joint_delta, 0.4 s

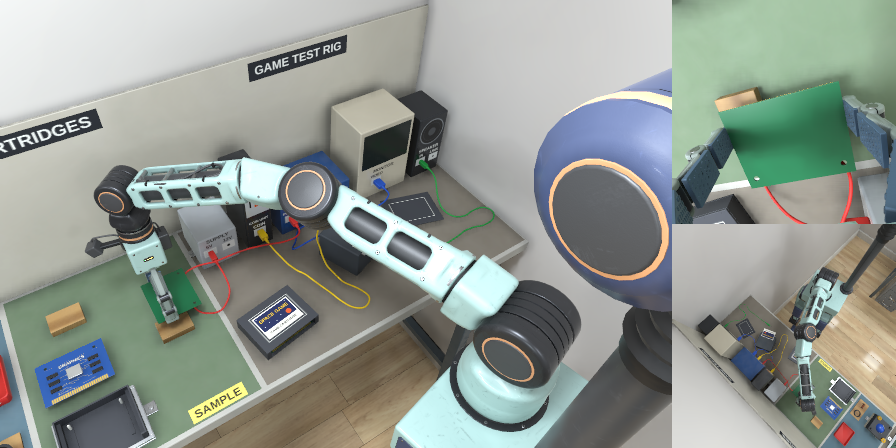R joints -3 82 56 40 -53 81 -41, 646 239 51, -12 2 -99, 96 -24 -12, 110. Torso joints 437. Base. Camera -37 451 965, 46 -50 -73, -71 -70 3

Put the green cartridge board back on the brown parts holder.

R494478495546501475552495
